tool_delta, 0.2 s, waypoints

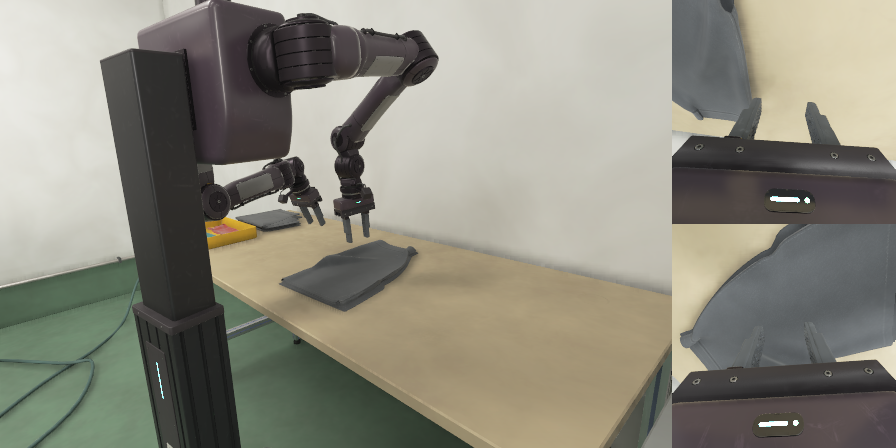R 48 321 1137, 8 99 7, -87 10 -48, 48. L -88 324 1361, 31 92 24, -69 5 72, 54. Base. Camera 455, -1 24 97, 100 5 0

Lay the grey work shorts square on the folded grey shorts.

R511493510499500497508 L507476509502503535509 B500500501
